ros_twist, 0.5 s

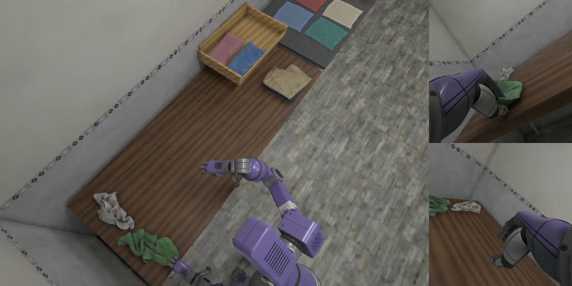R 560 -170 312, 24 11 -97, 86 43 26, 40, tips 15 19 124, 21 74 125, 4 74 125, -13 75 121. L 453 260 26, 60 4 -80, -80 -6 -60, 10, tips 15 -33 125, 21 -60 126, 4 -57 126, -12 -61 122. Base. Camera 312 140 1583, 24 -33 -91, -79 -62 2

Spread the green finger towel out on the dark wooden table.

right_twist: {linear: {x: 0.000, y: 0.000, z: 0.000}, angular: {x: 0.00, y: 0.00, z: 0.00}}
right_gripper: {position: 0.040}
right_thumb: {thumb_x: 0.000, thumb_y: 0.000, thumb_z: 0.000}
right_index: {index_x: 0.000, index_y: 0.000, index_z: 0.000}
right_middle: {middle_x: 0.000, middle_y: 0.000, middle_z: 0.000}
right_ring: {ring_x: 0.000, ring_y: 0.000, ring_z: 0.000}
left_twist: {linear: {x: -0.001, y: -0.001, z: -0.005}, angular: {x: 0.00, y: 0.08, z: 0.00}}
left_gripper: {position: 0.000}
left_thumb: {thumb_x: 0.000, thumb_y: -0.015, thumb_z: 0.000}
left_index: {index_x: 0.000, index_y: 0.018, index_z: -0.001}
left_middle: {middle_x: 0.000, middle_y: 0.016, middle_z: 0.000}
left_ring: {ring_x: 0.000, ring_y: 0.019, ring_z: 0.000}
cmd_vel: {linear: {x: 0.000, y: 0.000}, angular: {z: 0.000}}
